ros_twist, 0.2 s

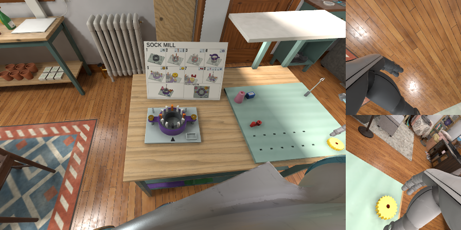R 130 -808 877, 0 0 -100, -51 -86 0, 81, tips 15 -1 125, 21 95 126, 4 95 125. L -259 381 640, -95 20 -25, -27 -9 96, 96, tips 15 12 123, 21 -106 124, 4 -106 125. Base. Head -21 54. Camera 113 -26 1428, 55 -21 -81, -36 -93 0

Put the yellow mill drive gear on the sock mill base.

right_twist: {linear: {x: -0.043, y: -0.042, z: -0.110}, angular: {x: 0.02, y: -0.01, z: -0.05}}
right_gripper: {position: 0.080}
right_thumb: {thumb_x: 0.000, thumb_y: 0.000, thumb_z: 0.000}
right_index: {index_x: 0.000, index_y: 0.000, index_z: 0.000}
right_middle: {middle_x: 0.000, middle_y: 0.000, middle_z: 0.000}
left_twist: {linear: {x: 0.000, y: 0.000, z: 0.000}, angular: {x: 0.00, y: 0.00, z: 0.00}}
left_gripper: {position: 0.096}
left_thumb: {thumb_x: 0.000, thumb_y: 0.000, thumb_z: 0.000}
left_index: {index_x: 0.000, index_y: 0.000, index_z: 0.000}
left_middle: {middle_x: 0.000, middle_y: 0.000, middle_z: 0.000}
cmd_vel: {linear: {x: 0.000, y: 0.000}, angular: {z: 0.00}}
head: {pan: 0.00, tilt: 0.00}
